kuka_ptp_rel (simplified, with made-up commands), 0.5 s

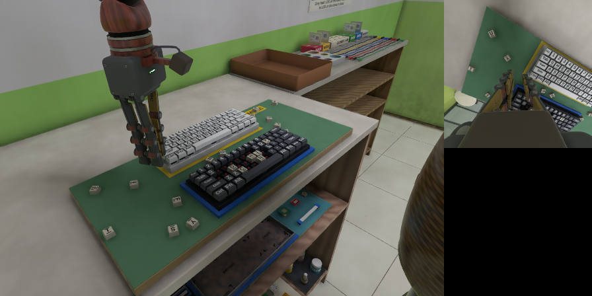R joints -48 33 25 78 0 45 8, 469 487 92, -1 -1 -100, 64 -77 0, 22. Torso joints 257. Camera 45 595 364, 72 -43 -54, -53 -85 -3

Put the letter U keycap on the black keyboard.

PTP_REL {A1 -3.13, A2 14.73, A3 -7.29, A4 -17.64, A5 -0.45, A6 9.92, A7 -12.01}
